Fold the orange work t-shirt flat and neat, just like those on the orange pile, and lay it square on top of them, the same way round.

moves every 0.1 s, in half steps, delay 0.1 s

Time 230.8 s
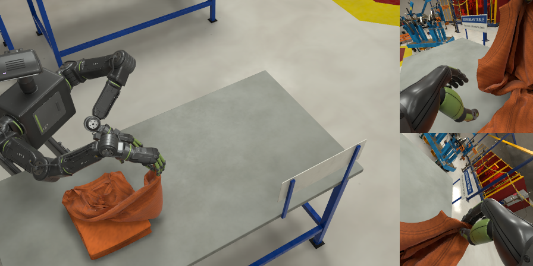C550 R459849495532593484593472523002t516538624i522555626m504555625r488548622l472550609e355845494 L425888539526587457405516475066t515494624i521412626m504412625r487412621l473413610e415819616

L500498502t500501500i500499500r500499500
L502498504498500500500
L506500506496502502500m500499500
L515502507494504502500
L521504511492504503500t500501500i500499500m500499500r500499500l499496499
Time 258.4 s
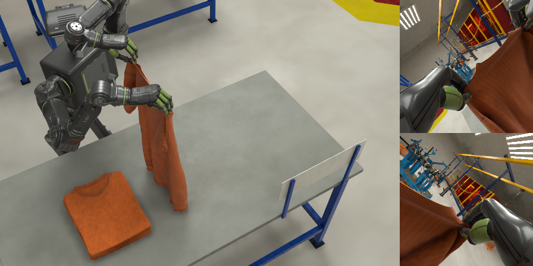C550 R474776506561579495578441519000t517539624i522555626m504554626r488548622l472549609e381810503 L439776567548588502412548498000t515455622i520443625m504446624r487449622l472447609e420753638

R540554525498502504500 L538550527500502504500
R544556529498502504500 L544554531e542504529
R548560531 L549558535498500502500e538504533
R555562534500502504500 L553560538498500504500
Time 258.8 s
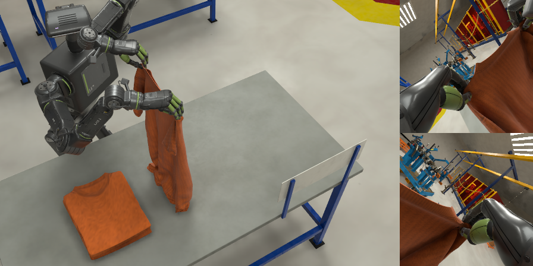C550 R482786510559581494580443519000t517539624i522555626m504554626r488548622l472549609e384814504 L447786571546589502411546499000t515455622i520443625m504446624r487449622l472447609e427754643

R561566536 L559562540
R563564538498502502500 L561562540
R561562536498502502500 L559560540500500502500
R555554534498502502500 L555554538498500504500
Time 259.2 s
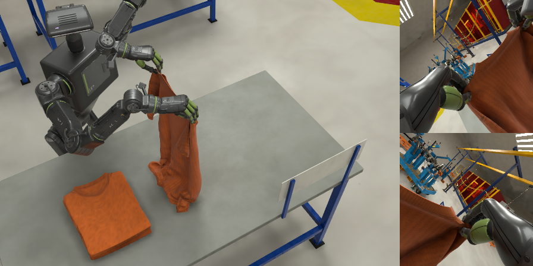C550 R495799518557582494582445518000t517539624i522555626m504554626r488548622l472549609e390820507 L459799579545589501411545499000t515455622i520443625m504446624r487449622l472447609e438757650

R550550532498502502500 L549548537
R544544529500502502500 L542544533500500502500
R538540525 L538538527
R531532518 L530530522
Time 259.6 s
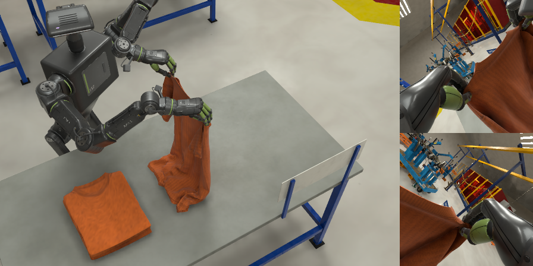C550 R506810525555583493583447518000t516539624i522555626m504554626r488548622l472549609e397824513 L470810585543590501410543499000t515455622i520443625m504446624r487449622l472447609e447761657

R525526514 L524526520
R517516511498502502500 L515518515
R508512505 L509510509
R502506502 L503506508
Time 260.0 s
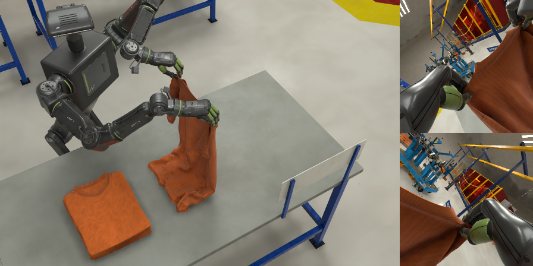C550 R512815528555584493583447517000t516539624i522555626m504554626r488548622l472549609e401825516 L476815589543590501410543499000t515455622i520443625m504446624r487449622l472447609e451764661

hold
R498502500
hold
hold
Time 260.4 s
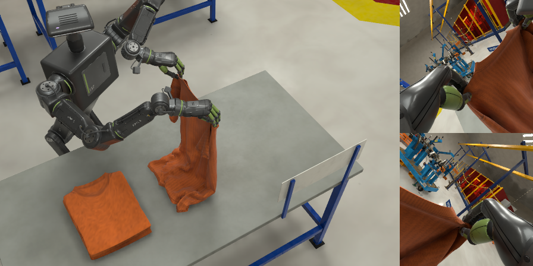C550 R513816528554584492583447517000t516539624i522555626m504554626r488548622l472549609e402825517 L477816589543590501410543499000t515455622i520443625m504446624r487449622l472447609e451764661

hold
hold
hold
hold
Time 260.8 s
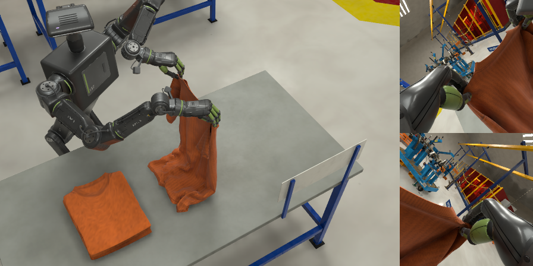C550 R513816528554584492583447517000t516539624i522555626m504554626r488548622l472549609e402825517 L477816589543590501410543499000t515455622i520443625m504446624r487449622l472447609e451764661

hold
hold
hold
hold
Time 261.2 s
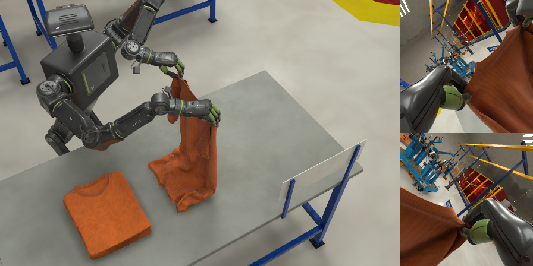C550 R513816528554584492583447517000t516539624i522555626m504554626r488548622l472549609e402825517 L477816589543590501410543499000t515455622i520443625m504446624r487449622l472447609e451764661

hold
hold
hold
hold
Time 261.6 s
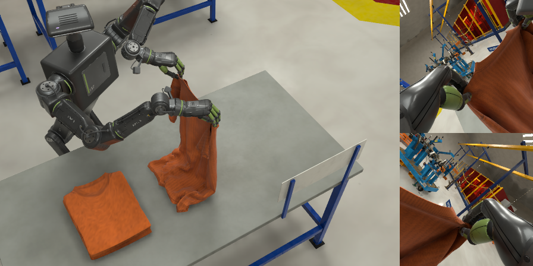C550 R513816528554584492583447517000t516539624i522555626m504554626r488548622l472549609e402825517 L477816589543590501410543499000t515455622i520443625m504446624r487449622l472447609e451764661

hold
hold
hold
hold
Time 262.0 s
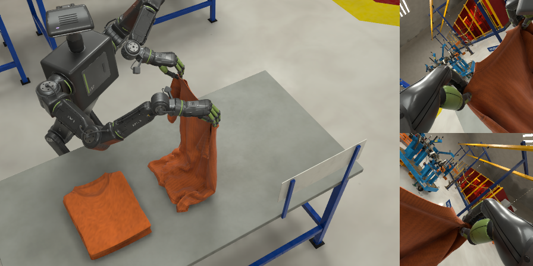C550 R513816528554584492583447517000t516539624i522555626m504554626r488548622l472549609e402825517 L477816589543590501410543499000t515455622i520443625m504446624r487449622l472447609e451764661

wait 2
L496500502
R496502498 B500501500
R494502496 L494502500 B501502500
R492502497500500500500 L492502501 B502503500
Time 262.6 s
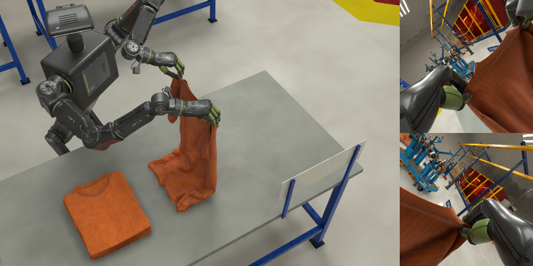C550 R513816528554584492583447517000t516539624i522555626m504554626r488548622l472549609e402825517 L477815589543590501410543499000t515455622i520443625m504446624r487449622l472447609e451764661

R492502497 L490502501 B502503500
R490502495 L488502499 B502504500
R485500493 L486500497 B503506500
R483500491 L484500497 B504507500
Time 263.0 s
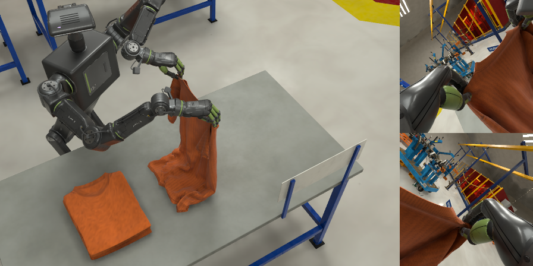C550 R513816528555584493583447518000t516539624i522555626m504554626r488548622l472549609e402826516 L477816589543590501410543499000t515455622i520443625m504446624r487449622l472447609e452764660

R483500491 L484502497 B505507500
R483502491 L482502495e491494489 B505508501
R481502487 L479502491 B505509501
R477500488e481498483 L477500492 B505510500
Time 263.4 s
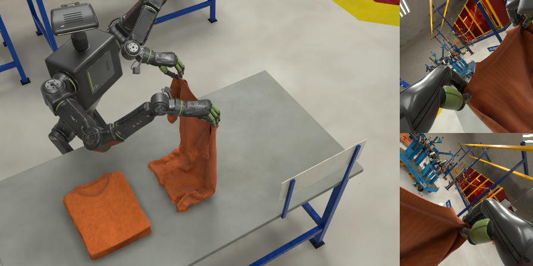C550 R513816528555584493583447518000t516539624i522555626m504554626r488548622l472549609e403827516 L477816589543590501410543499000t515455622i520443625m504446624r487449622l472447609e454763660

R475500488e479502483 L475500492 B506510500
R475500488 L473500492 B506511500
R475502486 L475500490 B507512500
R473502484 L473500490 B507513500
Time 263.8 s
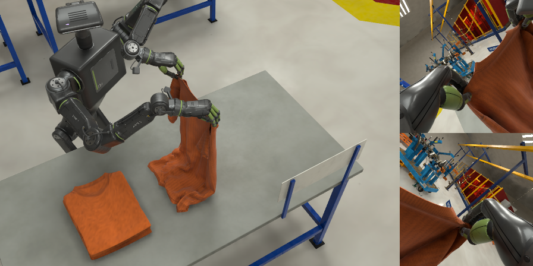C550 R512816528555583493583447518000t516539624i522555626m504554626r488548622l472549609e403828515 L477816589543590501410543499000t515455622i520443625m504446624r488449622l472447609e457761658

R473502484 L473502490 B507513501
R471502486 L471502490 B508513501
R469500486 L469500488 B508514500
R471500482 L469500486 B508514500
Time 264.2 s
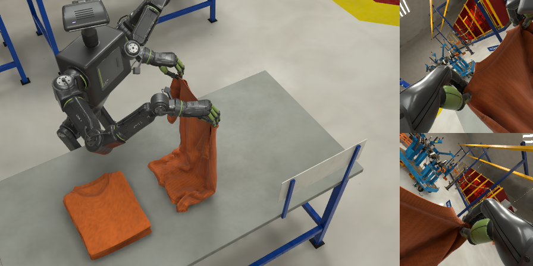C550 R513816528555583493583447518000t516539624i522555626m504554626r488548622l472549609e404829515 L477816589543590501410543499000t515455622i520443625m504446624r487449622l472447609e460761657

R471500482498502500500 L469500488 B508514500
R469500484 L469500488498502502500 B508514501
R469502484 L467500488 B508515500
R469502484 L469500490 B508515500
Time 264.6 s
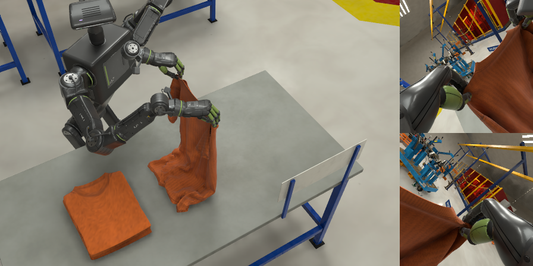C550 R513816528555583492583447517000t516539624i522555626m504554626r488548622l472549609e405831516 L477816589542591501409542499000t515455622i520443625m504446624r488449622l472447609e463760656

R469502484 L469502488500500500500 B508514500
R471500484 L469502488 B508514501
R469500482 L469500486 B508514501
R469502484 L471500488 B508514500
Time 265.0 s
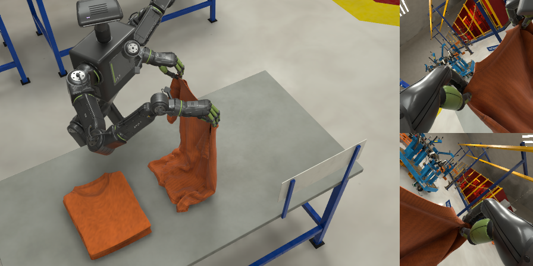C550 R513816528555583492583447518000t516539624i522555626m504554626r488548622l472549609e405832517 L477816589542591501409542499000t515455622i520443625m504446624r488449622l472447609e464760655

R473502486 L471500490 B508513500
R473500486 L471500490 B508513500
R473500486 L473500490 B507513500
R473502486 L473502490 B507513500
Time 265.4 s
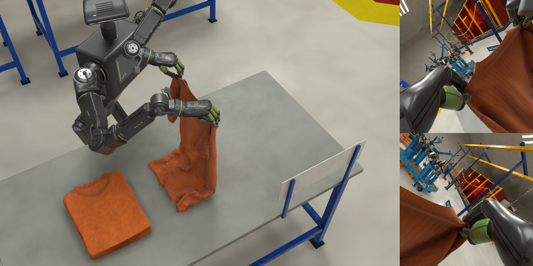C550 R513816528555583493583447518000t516539624i522555626m504554626r488548622l472549609e406833519 L477816589542591501409542499000t515455622i520443625m504446624r487449622l472447609e467761654

R473500488 L473500492 B507512501
R477500490 L475500494 B506511501
R479502489 L477500494 B506510500
R477502490 L477500494 B506509500
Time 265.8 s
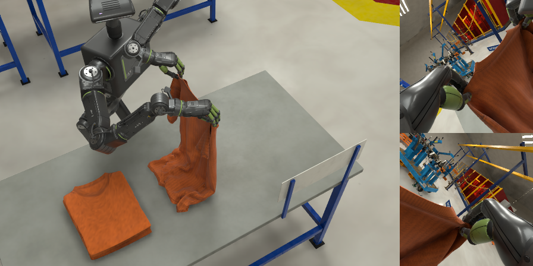C550 R513816528555583493583447518000t516539624i522555626m504554626r488548622l472549609e407833520 L477816589542591501409542499000t515455622i520443625m504446624r487449622l472447609e468761653

R479500489 L479500493 B505509500
R483500491 L484500495 B504508500
R486500495 L484500497 B504507500
R488502497e482496495 L486500499 B504506500
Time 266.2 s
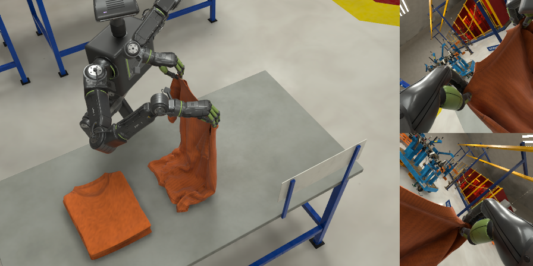C550 R512816528555583493583447517000t516539624i522555626m504554626r488548622l472549609e407833521 L477816589542591501409542499000t515455622i520443625m504446624r487449622l472447609e469761653

R488502495e482494495 L488500499 B503506500
R490500495e492502499 L490500499 B502504500
R492500499 L490500501 B502503500
R494500498 B501502500
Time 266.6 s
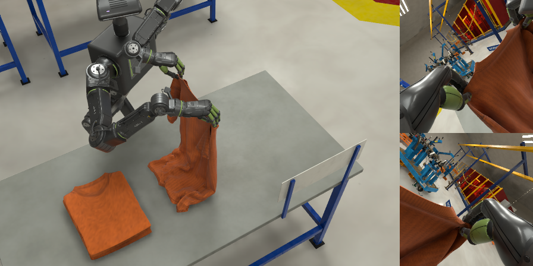C550 R513816528555583493583447518000t516539624i522555626m504554626r488548622l472549609e406833522 L477816589542591501409542499000t515455622i520443625m504446624r487449622l472447609e470762653

L496500502 B501502500
hold
R498502502 L498500506
hold
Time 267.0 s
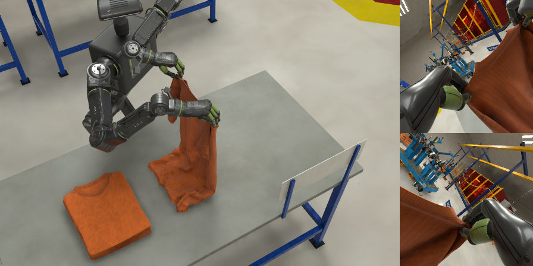C550 R513816528555583493583447518000t516539624i522555626m504554626r488548622l472549609e407833522 L477816589542591501409542499000t515455622i520443625m504446624r488449622l472447609e470762652

hold
hold
hold
hold
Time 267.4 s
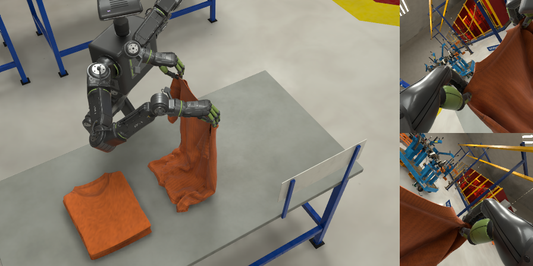C550 R513816528555583493583447518000t516539624i522555626m504554626r488548622l472549609e406833522 L477816589542591501409542499000t515455622i520443625m504446624r487449622l472447609e470762653

R500496504500500500500 L500498504
hold
R498500502
R500504504 L500502506
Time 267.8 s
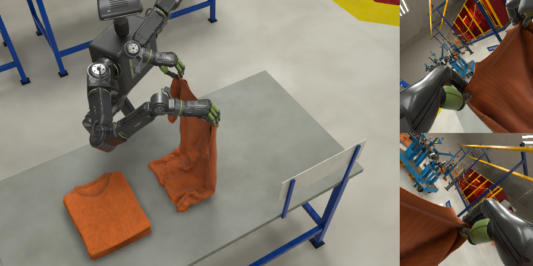C550 R513815528555583493583447518000t516539624i522555626m504554626r488548622l472549609e407833522 L477816589542591501409542499000t515455622i520443625m504446624r487449622l472447609e470762653

R504508506 L503506508
R513514509498500502500 L511512513500500502500
R519520513 L517518517500498504500
R527526518498500504500 L526526520498498504500
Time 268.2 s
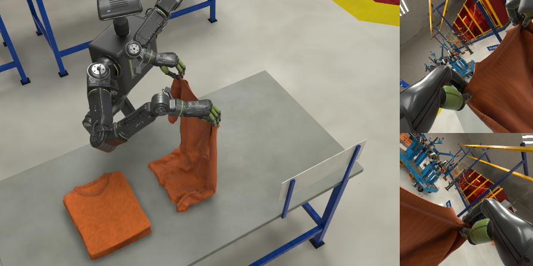C550 R514817529555583493583447518000t516539624i522555626m504554626r488548622l472549609e408833523 L478817590542591501409542499000t515455622i520443625m504446624r488449622l472447609e472762653

R534534522498500506500 L532534524498498504500
R542542525496500506500 L540542529498498506500e555526508
R548550529496500504500 L546548533498498506500e571538509
R552554532496500506500 L553554534499496508500e577546511
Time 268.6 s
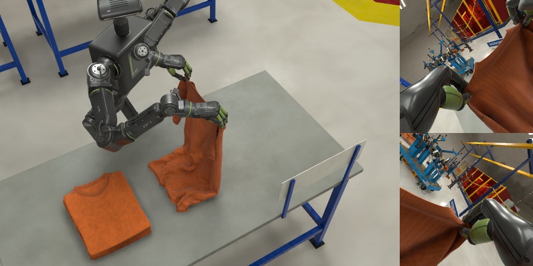C550 R522825534551585492585451519000t516539624i522555626m504554626r488548622l472549609e415836525 L486825595538593501407538497000t515455622i520443625m504446624r488449622l472447609e484767656

R555554534496500506500 L555556536499496508500e573546515
R557556534498500506500 L555556536498496506500e562540522
R557558534498500506500 L553558538498496506500
R557560536496500506500 L555560540501498508500
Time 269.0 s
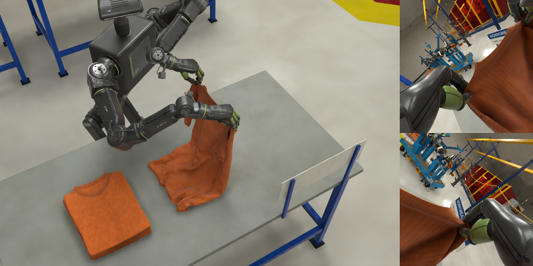C550 R533836540548587492587455520000t516539624i522555626m504554626r488548622l472549609e423839528 L497836601534594502406534495000t515455622i520443625m504446624r487449622l472447609e495774659

R559560536496500506500 L557560540501498508500
R561562538496500506500 L559564542498496506500
R561564538496500506500i497483493 L561566542498496506500
R563564538496500506500 L561564542499496508500
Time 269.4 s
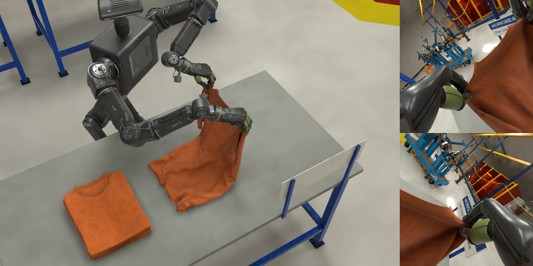C550 R548851548543590490589460522000t516539624i522555626m504553626r488548622l472549609e437843538 L512851609528596502404528492000t515455622i520443625m504446624r487449622l472447609e508783669

R563564538496500504500 L559564542499498508500
R557558536496500504500i500482493 L555560538498498506500
R546550531496500504500 L547552535498498506500
R536540526 L534542530500498504500
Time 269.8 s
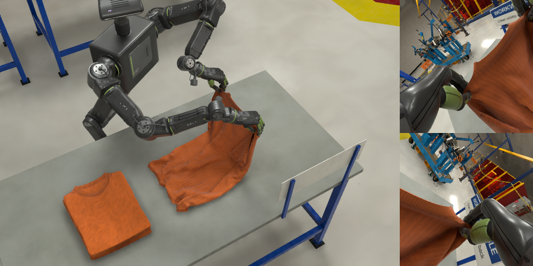C550 R561864556539592489591464523000t516539624i522555626m504553626r488548622l472549609e448845548 L525864617523597502403523490000t516455622i520443625m504446624r487449622l472447609e515790678

R528532520498500502500 L526532522500498504500
R519522513t501525489 L517524515
R511514507 L509516511
L503508508
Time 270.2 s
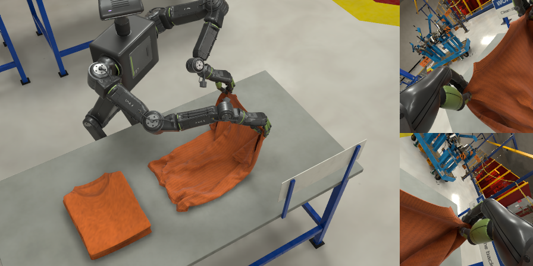C550 R567870560537592488591466523000t517539624i524554626m504553626r488548622l472549609e453845554 L531870621521598503403521489000t516455622i520443625m504446624r487449622l472447609e517793681

Rm501492496
hold
hold
hold
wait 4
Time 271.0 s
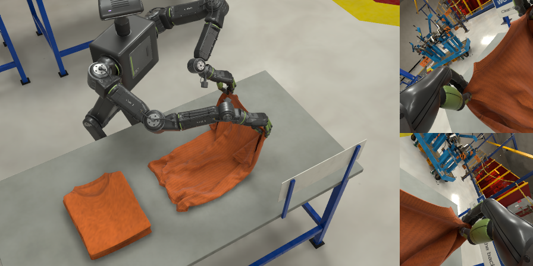C550 R567871560538592488591466523000t517539624i524554626m504553626r488548622l472549609e453845554 L532871621521598503403521489000t516455622i520443625m504446624r487449622l472447609e517793681

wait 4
R498498500e506500502 Le498506504
Re506504500 L494500504e497510508
Re506510500 Le495514510
Re506514502 Le495516510
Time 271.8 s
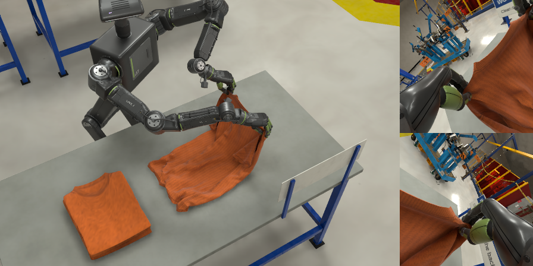C550 R568871560537592488591466523000t517539624i524554626m504553626r488548622l472549609e453845553 L532871621521598502403521489000t516455622i520443625m504446624r487449622l472447609e517794682

Re506516502 Le495518512
Re506516502 Le495520512
R496498500e506518504 Le493522513
Re508518503 Le493522513
